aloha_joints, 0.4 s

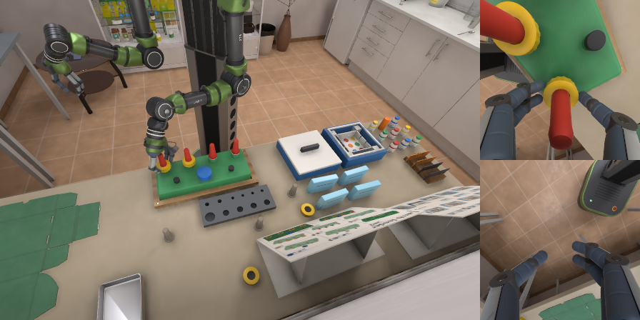R joints 20 -6 128 -29 -92 -141, 396 -391 212, 0 0 -100, -37 93 0, 37, tips 0 -28 146, 12 27 147, -12 26 147. L joints -18 -11 113 -19 -66 -151, 442 139 96, 0 0 -100, 99 16 0, 52, tips 0 36 145, 12 -32 147, -12 -34 147. Torso joints 773. Base. Camera 777 656 814, -56 -29 -78, -50 86 4
[-0.309, -0.199, 1.967, -0.324, -1.149, -2.632, 0.41, 0.000, 0.036, 0.145, 0.012, -0.032, 0.147, -0.012, -0.034, 0.147, 0.345, -0.112, 2.238, -0.501, -1.610, -2.453, 0.30, 0.000, -0.028, 0.146, 0.012, 0.027, 0.147, -0.012, 0.026, 0.147, 0.773, 0.000, 0.000, 0.000]

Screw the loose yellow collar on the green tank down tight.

[-0.411, -0.078, 1.851, -0.691, -1.625, -1.815, 0.42, 0.000, 0.036, 0.145, 0.012, -0.035, 0.146, -0.012, -0.034, 0.147, 0.345, -0.112, 2.238, -0.501, -1.610, -2.453, 0.30, 0.000, -0.029, 0.146, 0.012, 0.027, 0.147, -0.012, 0.026, 0.147, 0.773, 0.000, 0.000, 0.000]
